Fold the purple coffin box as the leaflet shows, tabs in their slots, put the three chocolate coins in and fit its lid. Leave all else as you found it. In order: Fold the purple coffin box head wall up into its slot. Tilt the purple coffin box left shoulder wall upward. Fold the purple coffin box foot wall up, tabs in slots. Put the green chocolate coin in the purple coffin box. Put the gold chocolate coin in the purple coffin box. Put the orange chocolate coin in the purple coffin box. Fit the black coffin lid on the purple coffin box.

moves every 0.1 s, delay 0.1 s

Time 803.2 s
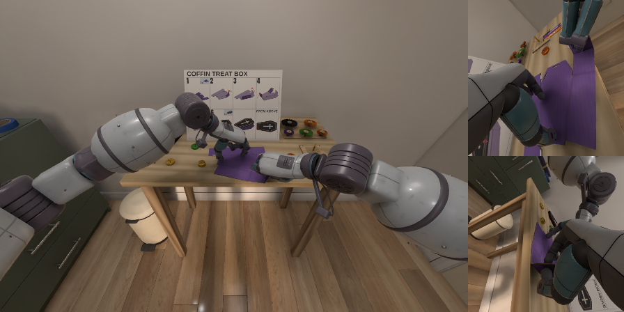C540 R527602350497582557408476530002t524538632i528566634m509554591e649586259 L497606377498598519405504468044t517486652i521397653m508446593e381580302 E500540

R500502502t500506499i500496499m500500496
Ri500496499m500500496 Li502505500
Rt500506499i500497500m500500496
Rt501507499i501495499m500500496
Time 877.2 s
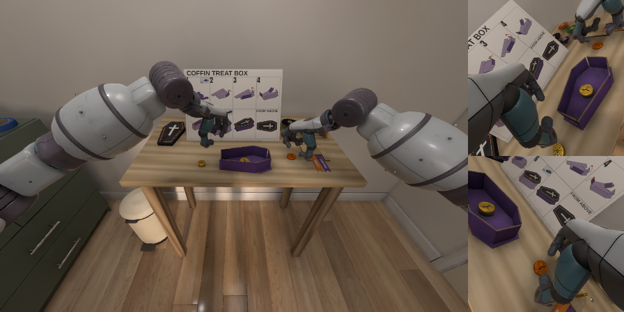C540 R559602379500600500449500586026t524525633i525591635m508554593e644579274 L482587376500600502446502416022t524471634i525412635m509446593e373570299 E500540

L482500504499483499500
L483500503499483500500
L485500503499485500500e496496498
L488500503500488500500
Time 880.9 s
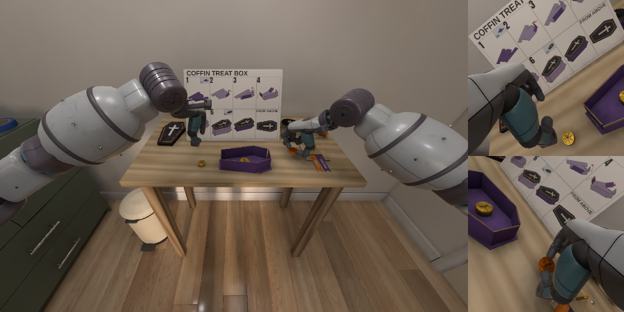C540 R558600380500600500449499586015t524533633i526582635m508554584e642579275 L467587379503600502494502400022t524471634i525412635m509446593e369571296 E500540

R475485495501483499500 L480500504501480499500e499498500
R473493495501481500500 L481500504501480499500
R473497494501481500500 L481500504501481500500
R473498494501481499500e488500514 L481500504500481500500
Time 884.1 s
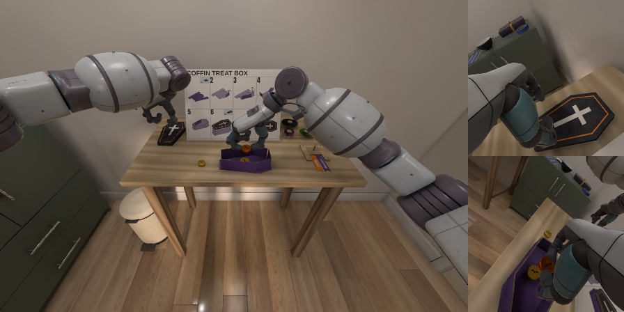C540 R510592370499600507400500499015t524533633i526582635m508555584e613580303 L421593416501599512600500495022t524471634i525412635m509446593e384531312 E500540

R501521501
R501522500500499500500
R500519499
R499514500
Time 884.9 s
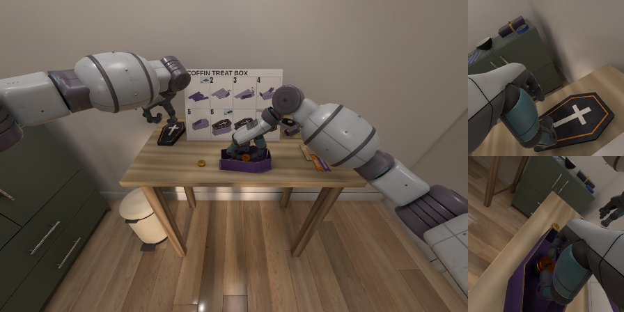C540 R510604371499600507400500498015t524533633i526582635m508555584e614586300 L421593415501599512600500495022t524471634i525412635m509446593e384531312 E500540

hold
hold
Ri500498499
R500501500t500501500i500499500
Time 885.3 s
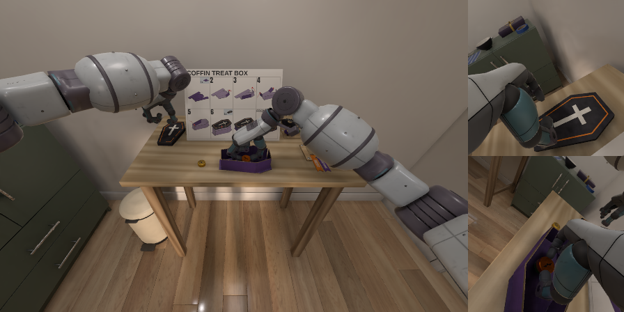C540 R510604371499600507400500498015t525533634i526581635m508555583e614586300 L421593415501599512600500495022t524471634i525412635m509446593e384531312 E500540

R500500500t500499500i500501500
R500498500
R500492500t500499500i500501500
R500485500t500499500i500501500
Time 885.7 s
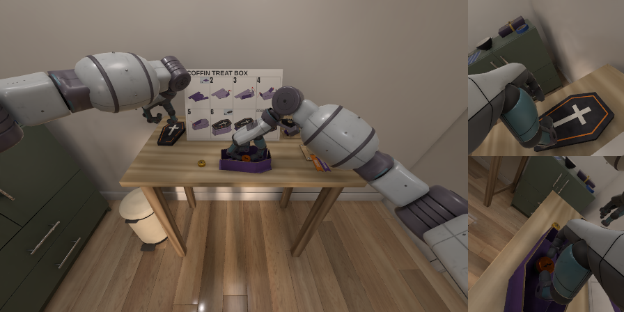C540 R510604371499600507400500498017t525532634i526583635m508555583e614586300 L421593415501599512600500495022t524471634i525412635m509446593e384531312 E500540

R500478500t500496500i500503500
R502473500t500495500i500504500
R508473497501502500500t500497500i499504500m500500502e509486500
R517477493502505501500t499500500m500500506
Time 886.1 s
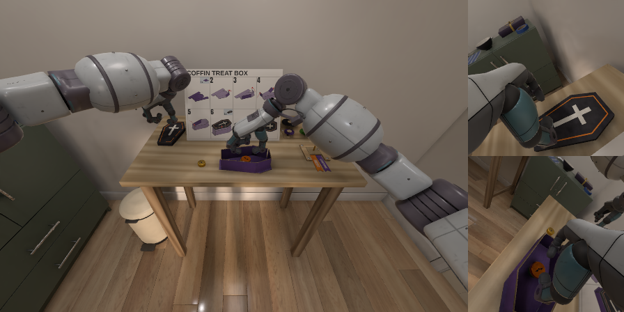C540 R511594371499600507400499498022t525527634i526586635m508555583e613583302 L421593415501599512600500495022t524471634i525412635m509446593e384531312 E500540

R530484489503509501500m500500507
R539489486503512501500m500500507
R544490484503514502500
R546490483504514502500m500500503
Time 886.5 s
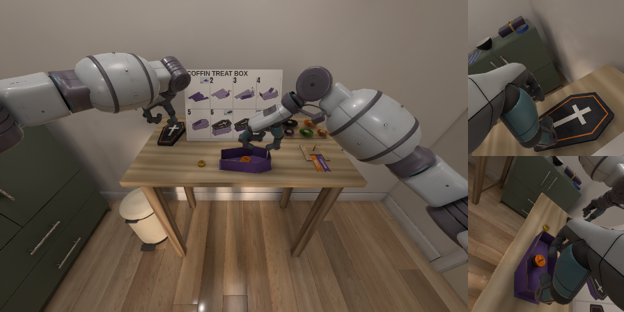C540 R523588366500599512401498512023t524528634i525588635m508554591e624580295 L421593416501599512600500495022t524471634i525412635m509446593e384532312 E500540

R546490483504514501500
R546490483504514501500e542486457
R546491483504514501500
R547491483504514501500
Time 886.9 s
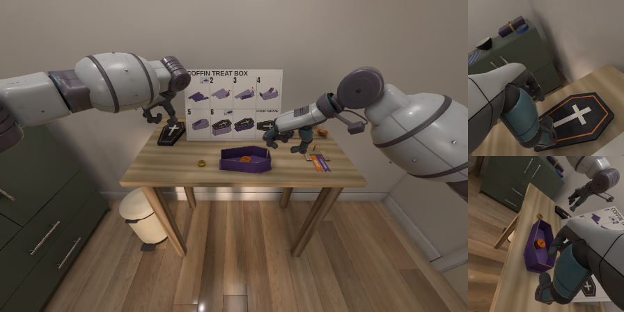C540 R543584359501598518405495532022t524528634i525588635m508554593e642576278 L421593415501599512600500495022t524471634i525412635m509446593e384531312 E500540

R547490483504514502500
R546490483504514502500
R546490483504514501500
R545490484504514501500
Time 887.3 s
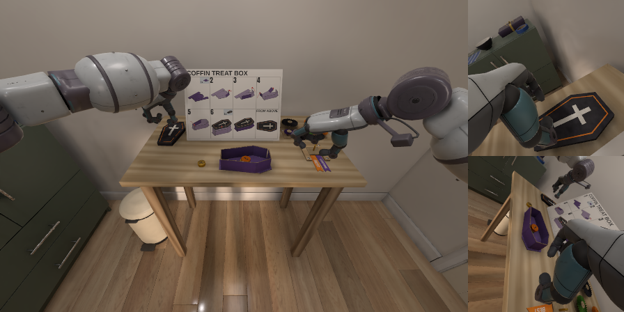C540 R562580352503597524414490550022t524528634i525588635m508554593e657568257 L421593415501599512600500495022t524471634i525412635m509446593e384531312 E500540

R544491484504514501500
R541492485504513501500
R533493487503510501500
R524495491502507501500
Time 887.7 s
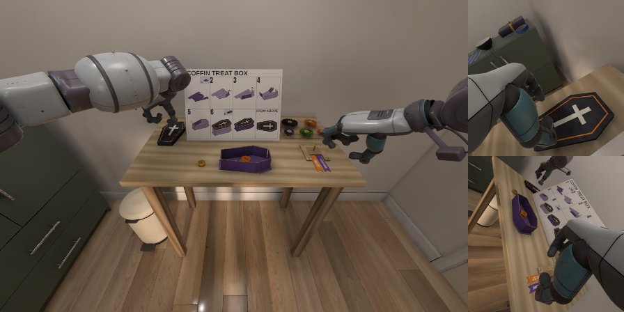C540 R581575346507595529426485565022t524528634i525588635m508554593e669548229 L421593416501599512600500495022t524471634i525412635m509446593e384532312 E500540

R513498496501504500500
hold
hold
hold
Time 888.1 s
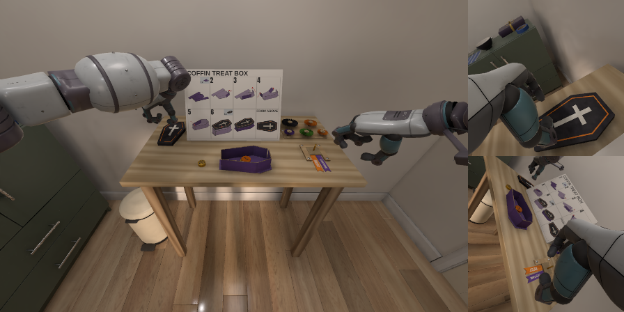C540 R584575345508595530428484568022t524528634i525588635m508554593e670543225 L421593415501599512600500495022t524471634i525412635m509446593e384531312 E500540

hold
Lt500503504i499496506m500500505
Lt500514514i500483516m499497524
Lt501527519i501468518m497471550
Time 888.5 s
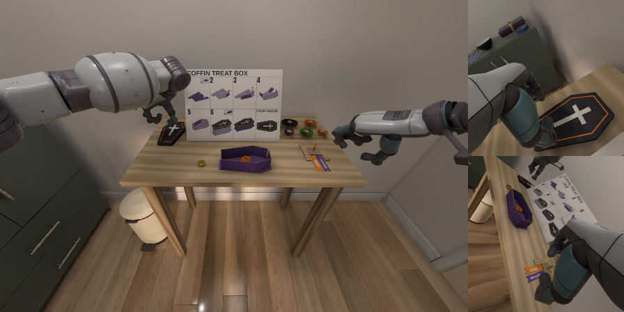C540 R584575345508595530428484568022t524528634i525588635m508554593e670543225 L421593415501599512600500495025t524473636i524410639m509446596e384532312 E500540

Lt500536514i503468512m497434555
Lt499529505i505476502m498436536
Lt497516499m500456512
Lt497506498m501479500
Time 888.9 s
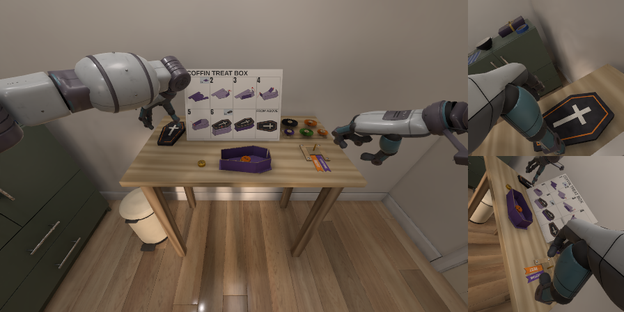C540 R584575345508595530428484568022t524528634i525588635m508554593e670543225 L421593415501599512600500495111t524510653i528373654m505385655e384531312 E500540

Li501496499m500489500
hold
hold
hold
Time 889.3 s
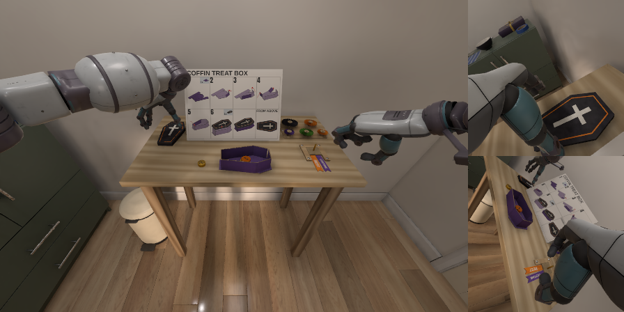C540 R584575345508595530428484568022t524528634i525588635m508554593e670543225 L421593415501599512600500495119t522513651i529372654m506370655e384531312 E500540

L502505503t500494502i500503501m500502500
L504511506i500505501m500505500
L506518509i500505501
L506521510m500504500
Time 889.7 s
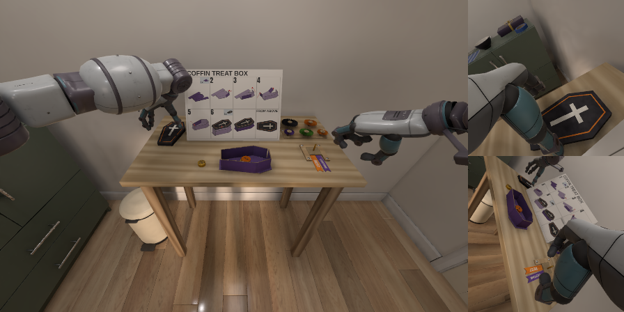C540 R584575345508595530428484568022t524528634i525588635m508554593e670543225 L422596417501599512600500495113t521508653i529376655m506373655e385533313 E500540

L505521507t500497501i501495499m500499500
L503518503t500495501i501495499m500499500
L502514500t500500499i500494498m500502500
L501509499t500502500i500495499m500500499
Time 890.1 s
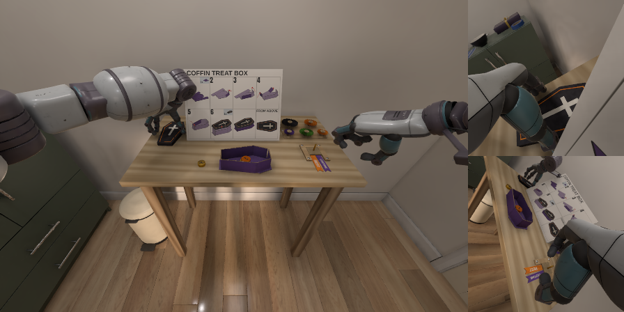C540 R584575345508595530428484568022t524528634i525588635m508554593e670543225 L424604419501599512600500495108t522504654i530376656m506374655e389538315 E500540

L501505500t500499500i500499500m500502500
Lt500501500i500501500
L500501500t500499500i500502500
Lt500497500i500502500m500502500
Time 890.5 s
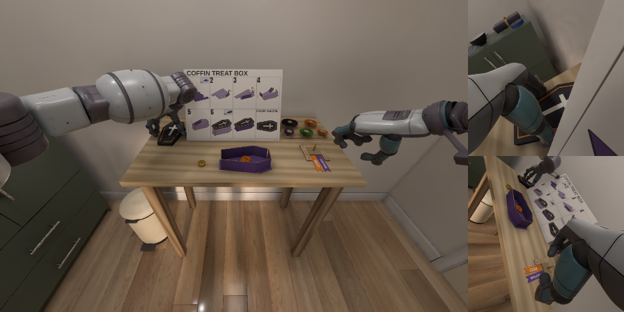C540 R584575345508595530428484568022t524528634i525588635m508554593e670543225 L424606419500599512600500495110t521506654i530376655m506375654e389539315 E500540

Lt500496501i500502501
Lt500492501i500505501m500504500
L500500500t500489502i500508502m500506501
Lt500490501i500507501
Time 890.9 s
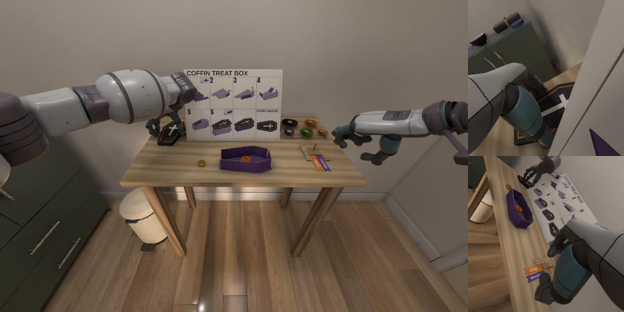C540 R584575345508595530428484568022t524528634i525588635m508554593e670543225 L424606419500599512600500495101t521500655i530380656m506377654e389539315 E500540

Li500504500
Lt500496500i500504500m500503500
Lt500496500m500503500
Li500505501m500503500
Lt501495500m500503500
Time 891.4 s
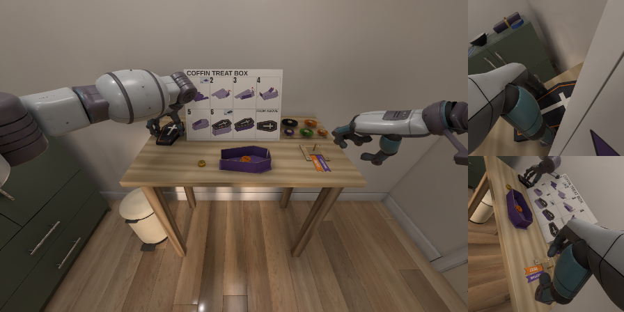C540 R584575345508595530428484568022t524528634i525588635m508554593e670543225 L424605419500599512600500495092t521494655i530383656m506381655e389539315 E500540

hold
Lt501495500i500505500
Lt500494500i500506500
Lm500502500
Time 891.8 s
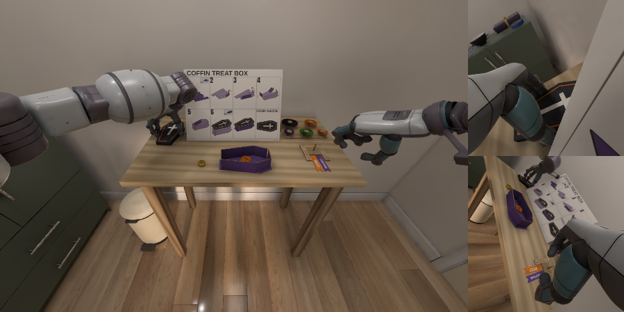C540 R584575345508595530428484568022t524528634i525588635m508554593e670543225 L424605419500599512600500495091t521494655i530384656m506383655e389539315 E500540

Lt500493500i499506500m500503500
Lt501493500
Lt501492500i499507501
Li500508501m500502500
L500499500t501491500i500509501m500503500e499495499
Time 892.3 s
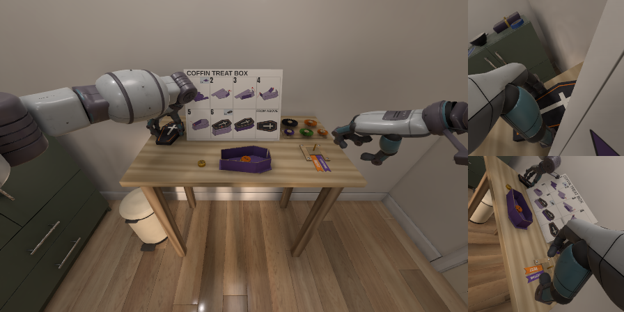C540 R584575345508595530428484568022t524528634i525588635m508554593e670543225 L424605419500599512600500495089t521493655i529383655m506384654e389539315 E500540

L498491498t501492500
L497482494t501491500
L498474481500502500500m500503500
L500472468500505500500t501490500i500509500
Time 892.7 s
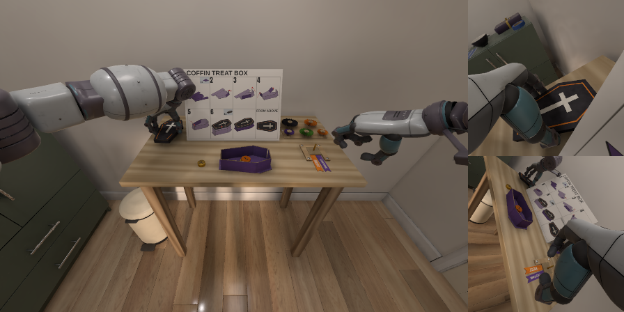C540 R584575345508595530428484568022t524528634i525588635m508554593e670543225 L423601417501599512600500495088t521494654i530384655m506386655e388536314 E500540

L501472459499507500500e467483478
L503474455499507500500
L508476454498510500500t501488500i500510501m500503500e471485478
L513480456497513500500e477477480
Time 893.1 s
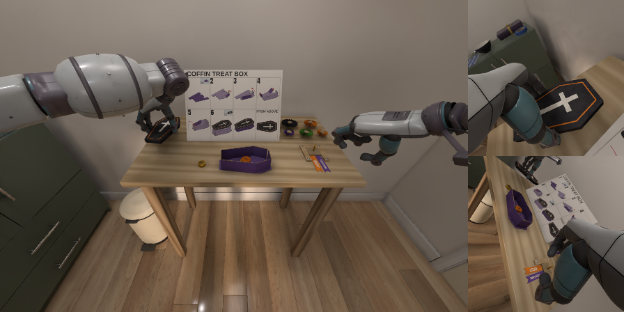C540 R584575345508595530428484568022t524528634i525588635m508554593e670543225 L424590401501599512599501485088t521494654i530385655m506387654e375531306 E500540

L520485464497516501500e485475485
L526489472497518501500
L530497476496520501500
L530496481497521501500
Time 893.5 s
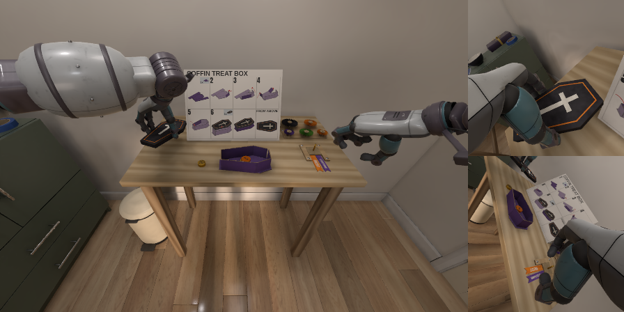C540 R584575345507595530428484568022t524528634i525588635m508554593e670543225 L433584387502600509593501462087t521494654i530385655m506387655e368523300 E500540

L529497482497520501500e497493497
L530497482498520501500
L534497483498520501500
L539498484498520501500
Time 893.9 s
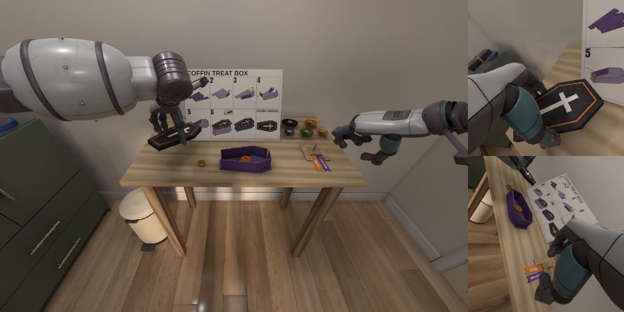C540 R584575345508595530428484568022t524528634i525588635m508554593e670543225 L445583379502600505578502437087t521494654i530385655m506387655e367520299 E500540

L544500488498519501500e513496510
L549501491498518501500e520495515
L552501494499518501500e525495518
L553502494499517501500e527497519
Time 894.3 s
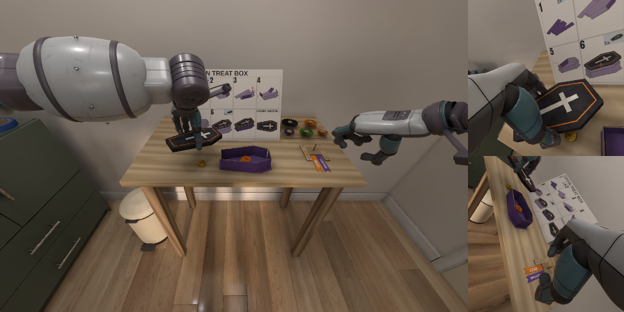C540 R584575345508595530428484568022t524528634i525588635m508554593e670543225 L464583374501600502558501419087t521494654i530385655m506387655e373519303 E500540

L553501494499517501500e529498519
L553502494499517501500e528498518
L552502495500517501500e529501517
L552501495500517501500e529506517
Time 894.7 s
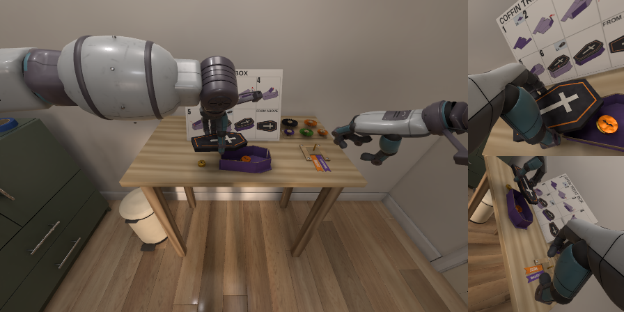C540 R584575345508595530428484568022t524528634i525588635m508554593e670543225 L486584371499600501536501407087t521494654i530385655m506387655e384518311 E500540

L551502495499516501500
L548501495499515501500
L538502496500512501500
L528500497500509500500e518497507
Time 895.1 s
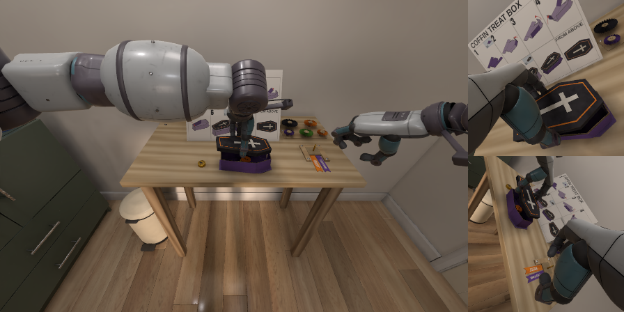C540 R584575345508595530428484568022t524528634i525588635m508554593e670543225 L506585369496600500514501401087t521494654i530385655m506387655e397520318 E500540

L514500498500505500500e508497503
hold
hold
hold
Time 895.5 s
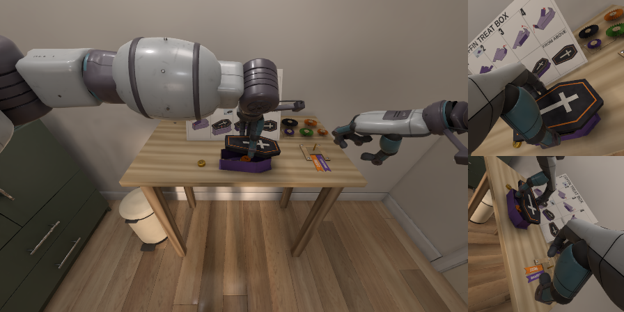C540 R584574344508595530428484568022t524528634i525588635m508554593e670543225 L511584368495600501508501400087t521494654i530385655m506387655e402519320 E500540

L500501500
L500503500500501499500
L500505500
L499506500501501499500
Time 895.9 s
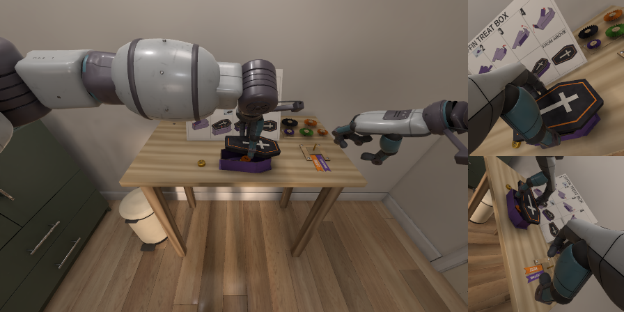C540 R584574345508595530428484568022t524528634i525588635m508554593e670543225 L511585368496600501507501400087t521494654i530385655m506387655e401520319 E500540

L500506500501501499500
L500506500501501500500
L500506500500501500500
L499506500
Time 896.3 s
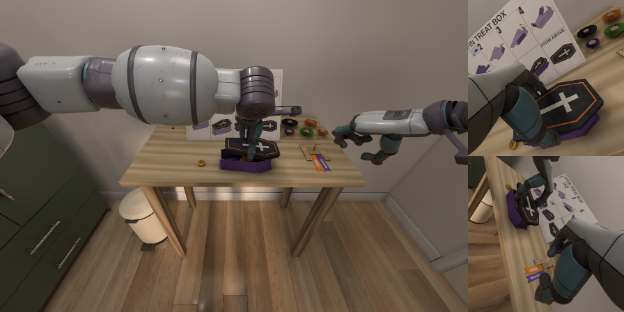C540 R584574345508595530428484568022t524528634i525588635m508554593e670543225 L511587368497600502506502400087t521494654i530385655m506387655e401521319 E500540

L499506500
L498506500
L497505500
L496503500
